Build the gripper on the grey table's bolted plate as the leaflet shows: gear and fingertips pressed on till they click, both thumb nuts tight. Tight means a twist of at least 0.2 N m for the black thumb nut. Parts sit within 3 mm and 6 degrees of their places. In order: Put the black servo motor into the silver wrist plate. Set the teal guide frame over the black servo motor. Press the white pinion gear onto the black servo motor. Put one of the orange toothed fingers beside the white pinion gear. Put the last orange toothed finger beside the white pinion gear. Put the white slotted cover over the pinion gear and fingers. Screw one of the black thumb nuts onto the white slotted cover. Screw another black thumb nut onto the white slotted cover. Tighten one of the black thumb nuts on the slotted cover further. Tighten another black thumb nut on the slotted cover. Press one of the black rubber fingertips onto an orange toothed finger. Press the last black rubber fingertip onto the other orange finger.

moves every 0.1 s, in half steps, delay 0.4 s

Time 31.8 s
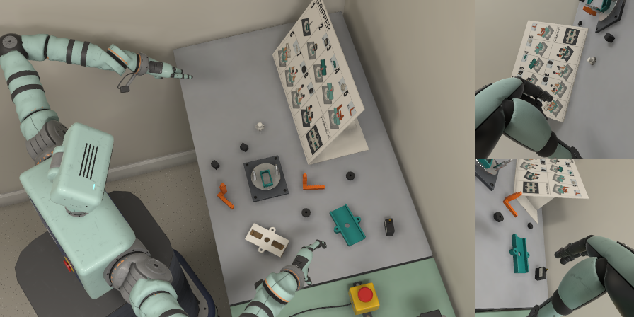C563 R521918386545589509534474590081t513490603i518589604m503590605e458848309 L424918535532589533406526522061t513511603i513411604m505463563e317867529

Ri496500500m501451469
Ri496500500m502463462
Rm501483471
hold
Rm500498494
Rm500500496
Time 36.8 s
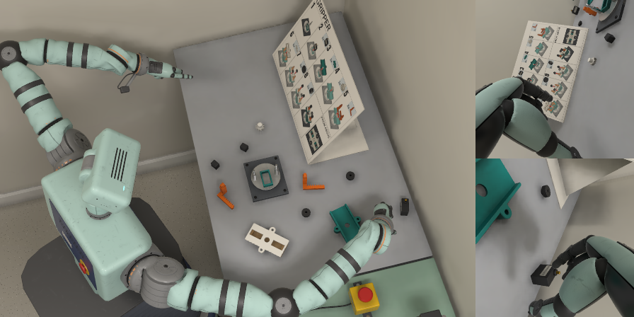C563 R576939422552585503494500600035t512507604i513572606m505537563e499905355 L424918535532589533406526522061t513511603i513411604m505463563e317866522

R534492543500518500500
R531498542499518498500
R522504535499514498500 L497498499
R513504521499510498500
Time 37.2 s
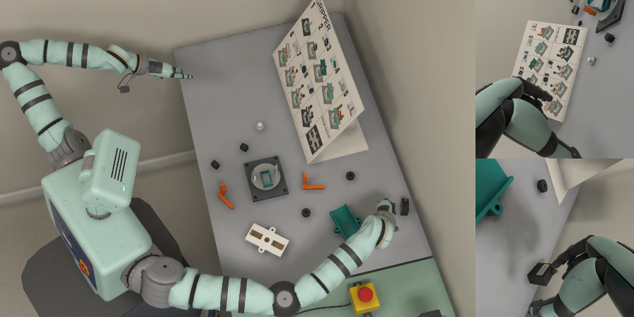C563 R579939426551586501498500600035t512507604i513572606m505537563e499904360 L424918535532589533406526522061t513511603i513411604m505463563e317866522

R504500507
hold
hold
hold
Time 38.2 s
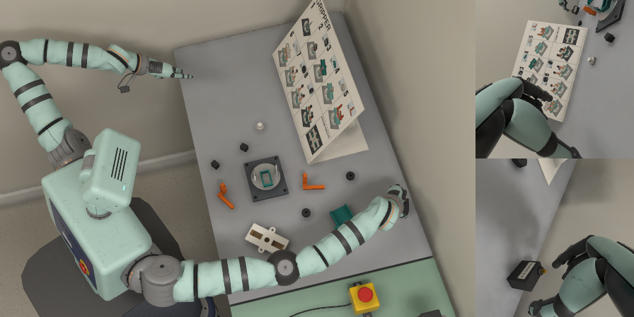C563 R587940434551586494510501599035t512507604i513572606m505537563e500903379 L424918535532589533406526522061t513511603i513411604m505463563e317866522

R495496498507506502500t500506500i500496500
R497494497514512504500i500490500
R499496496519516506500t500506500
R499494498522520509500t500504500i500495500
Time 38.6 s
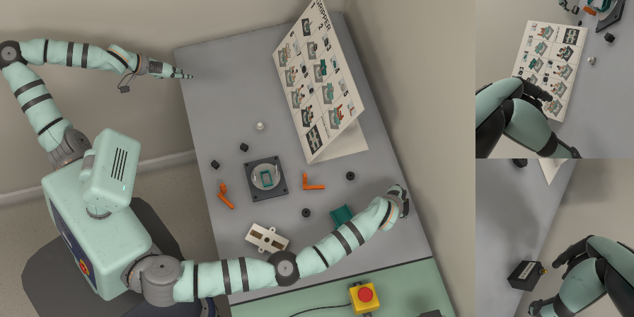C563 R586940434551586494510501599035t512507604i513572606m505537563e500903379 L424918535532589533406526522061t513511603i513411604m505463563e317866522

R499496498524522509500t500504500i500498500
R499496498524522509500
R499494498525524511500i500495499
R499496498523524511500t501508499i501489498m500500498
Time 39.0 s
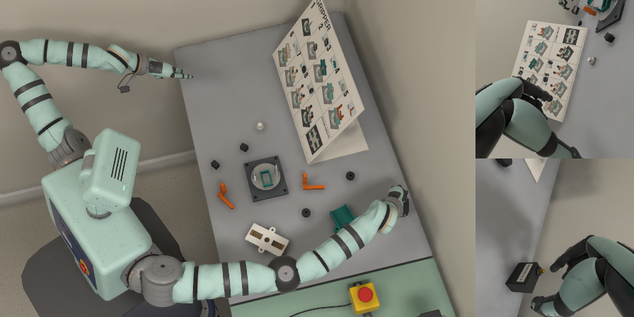C563 R587940434547588499521490597025t512513604i513563606m505537563e500904375 L424918535532589533406526522061t513511603i513411604m505463563e317866522

R499496498523522511500t500501500i500498500m501500500
R499496498523524511500i500504500e499498492
R499496498521524512500i499506501m500500501
R499496498522524514500
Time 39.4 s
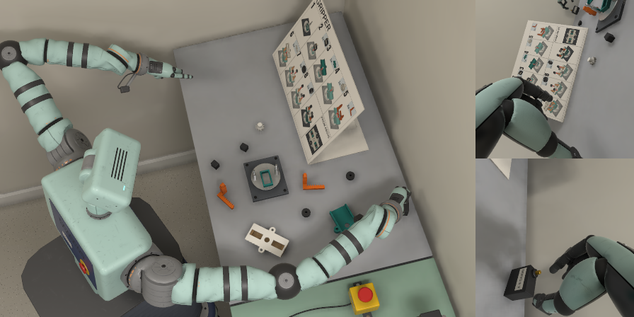C563 R587940435541591507539475589020t513516604i513560605m505537562e500906371 L424918535532589533406526522061t513511603i513411604m505463563e317866522

R499498498522524514500
R499496498520524514500
R499496498520524514500
R499496498520524514500
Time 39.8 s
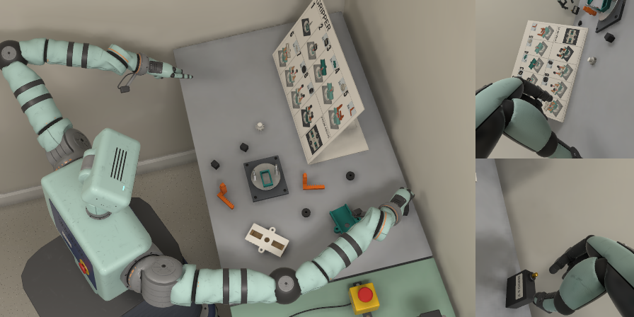C563 R587939435534593516557466575020t513517604i513561605m505537562e500905368 L424918535532589533406526522061t513511603i513411604m505463563e317866522

R499496498518524517500
R499496498517524518500
R500496500517524518500
R500496500518524517500
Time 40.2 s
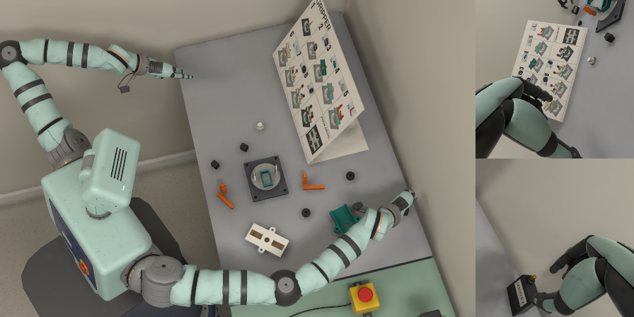C563 R588939435526593526576463554020t513517604i513562606m505537562e500905367 L424918535532589533406526522061t513511603i513411604m505463563e317866522

R499498498517524518500
R499498498515524518500
R499496498515524520500
R499496498515524520500
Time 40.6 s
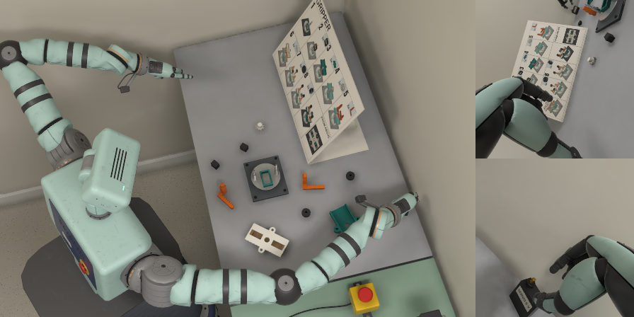C563 R588939435520592533587468536020t513517604i513562606m505537562e500904367 L424918535532589533406526522061t513511603i513411604m505463563e317866522

R500498500513522521500
R499498498513522521500
R499498498513522519500
R499498498510520518500
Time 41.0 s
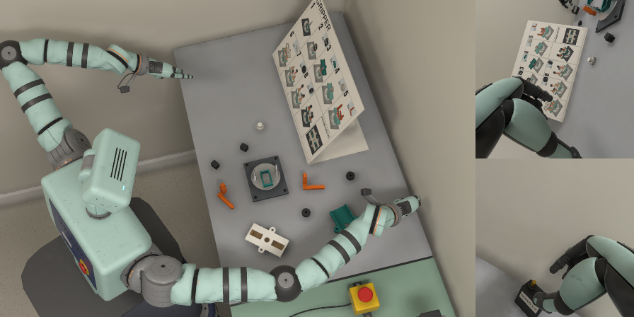C563 R588939435513590541596479516020t513517604i513562606m505537562e500904369 L424918535532589533406526522061t513511603i513411604m505463563e317866522

R499496498507514514500
R497496499506510511500
hold
hold
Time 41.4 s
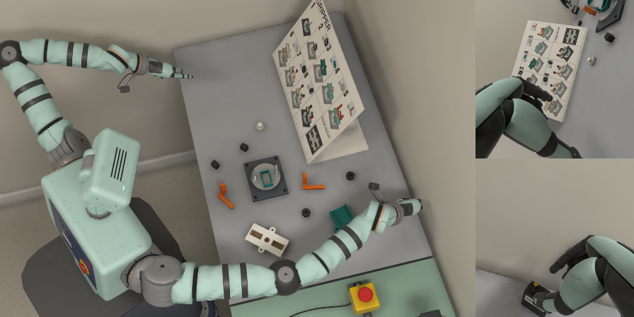C563 R589940436507587549600494497020t513517604i513562606m505537562e500903373 L424918535532589533406526522061t513511603i513411604m505463563e317866522

hold
R497518497
R496538499
R496538499
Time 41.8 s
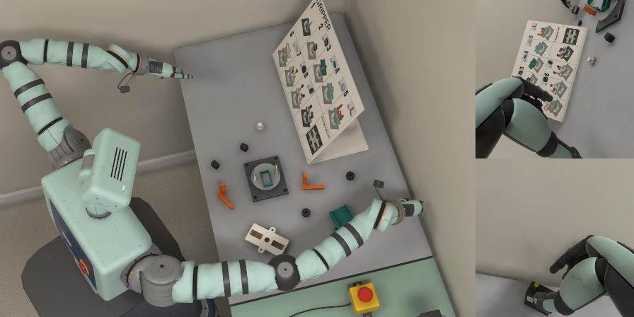C563 R589940436504586551600500491020t513517604i513562606m505537562e500903376 L424918535532589533406526522061t513511603i513411604m505463563e317866522

R497526497
R497512497
hold
R496496499
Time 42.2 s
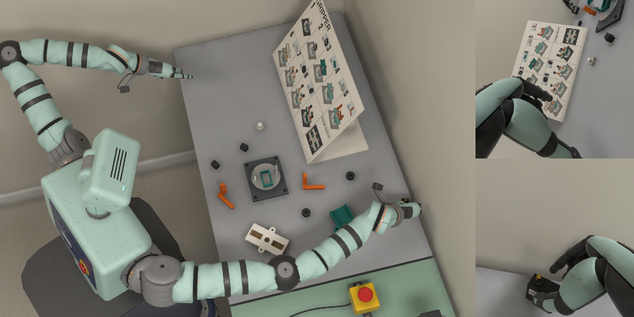C563 R589945436504586551600500491020t513517604i513562606m505537562e500905377 L424918535532589533406526522061t513511603i513411604m505463563e317866522

Rt500503500i500496500
Rt500505500i500494500
Rt500505500i500494500
Rt500504500i500494500
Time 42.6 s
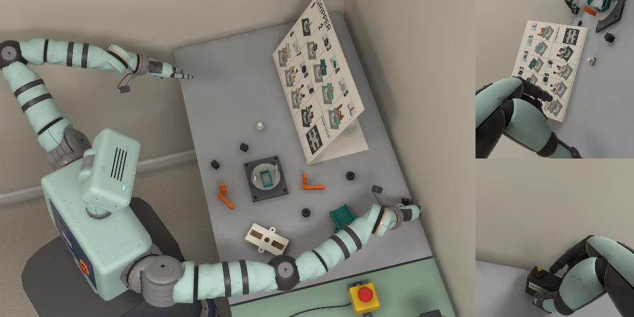C563 R589948436504586551600500491020t513517604i513562606m505537562e500907377 L424918535532589533406526522061t513511603i513411604m505463563e317866522

Rt500504500i500494500
Rt500504500i501494500
Rt500504500
Rt500502499i501495498
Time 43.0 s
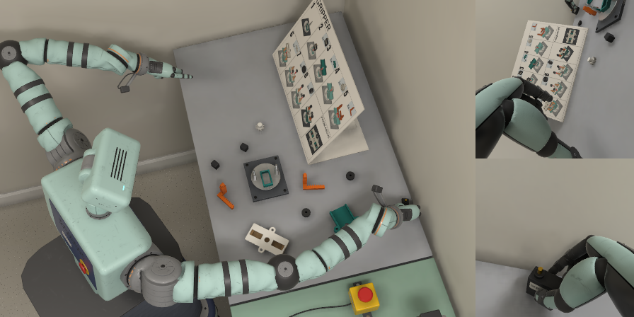C563 R589948436504586551600500491013t513521604i513556606m505537562e499907377 L424918535532589533406526522061t513511603i513411604m505463563e317866522

Rt501507498i501491497m500500497
hold
Rt501509498i501492498
R495488498m500500497
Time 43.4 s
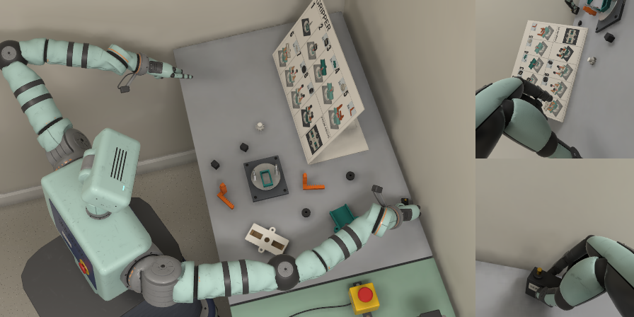C563 R589948436504586551600500491009t513523605i513553606m505537562e499907377 L424918535532589533406526522061t513511603i513411604m505463563e317866522

R495480498
R495470498m500500497
R495464498e503480501
R497474497m500500498e501484504
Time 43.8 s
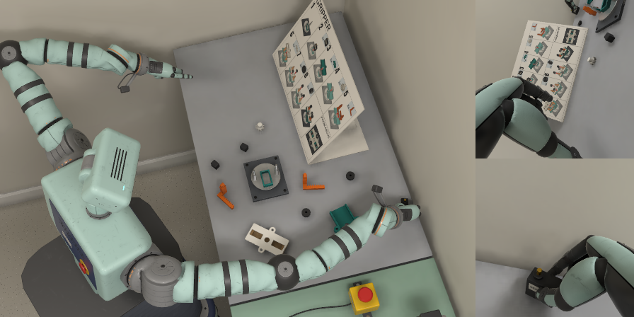C563 R589948436504586551600500491009t513523604i513551606m505537560e499907377 L424918535532589533406526522061t513511603i513411604m505463563e317866522

hold
Rm500500498
hold
R493494498m500500498
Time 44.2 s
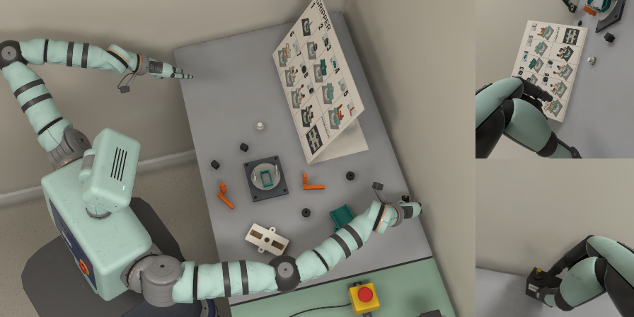C563 R589943436504586551600500491009t513523604i513551606m505537556e500904376 L424918535532589533406526522061t513511603i513411604m505463563e317866522

R473486496
R449476494500498500500
R425470496500494500500
R404470499501492502500
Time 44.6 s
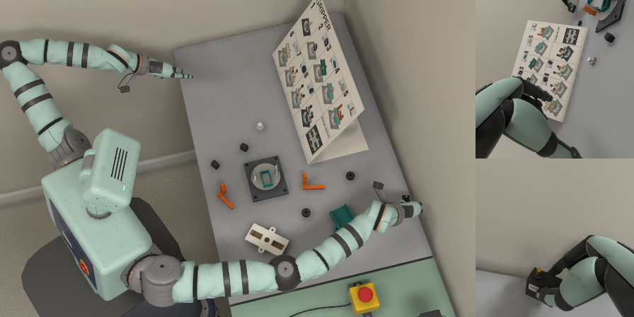C563 R589942436504586551600500491009t513523604i513551606m505537554e500903376 L424918535532589533406526522061t513511603i513411604m505463563e317866522

R396472506501492502500
R394476511501492502500
R395480515501492502500
R396480517501490504500
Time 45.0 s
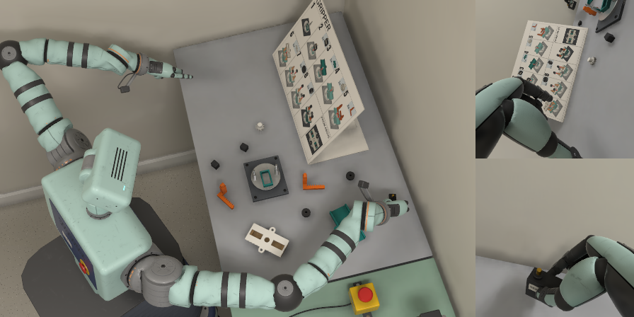C563 R577938436504586551600499493008t513523604i513551606m505537553e500900362 L424918535532589533406526522061t513511603i513411604m505463563e317866522

R396482517501490504500
R396484519499490503500e494478489
R395486521499490503500e497480499
R396486523501490502500e500494500
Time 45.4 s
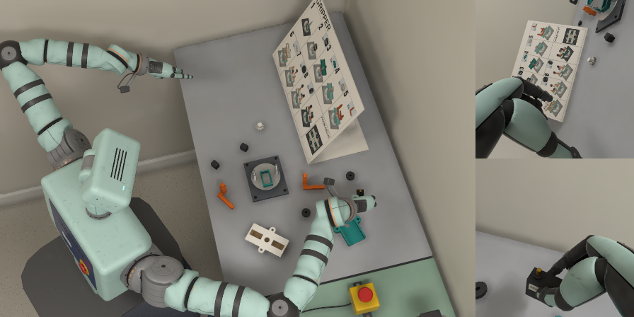C563 R554933438501586552600499499008t513523604i513551606m505537553e497895349 L424918535532589533406526522061t513511603i513411604m505463563e317866522

R396492525501490502500e504500511
R397492527501492502500
R397492527501492502500
R398496529501490502500
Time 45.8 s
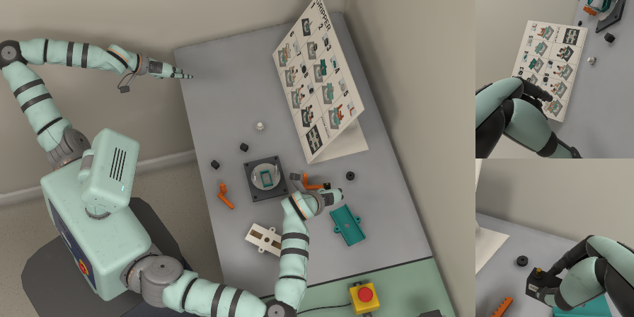C563 R528930444497586552600500506008t513523604i513551606m505537553e496891345 L424918535532589533406526522061t513511603i513411604m505463563e317866522

R399500532501490502500
R405508537501490502500
R421518542501490502500
R442530541500490500500
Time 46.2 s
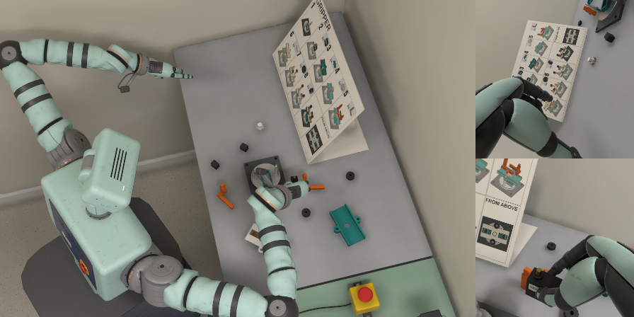C563 R509930449494585552599500511008t513523604i513551606m505537553e497891348 L424918535532589533406526522061t513511603i513411604m505463563e317866522

R481530530500494500500
R512524515501496502500
R514512504
hold
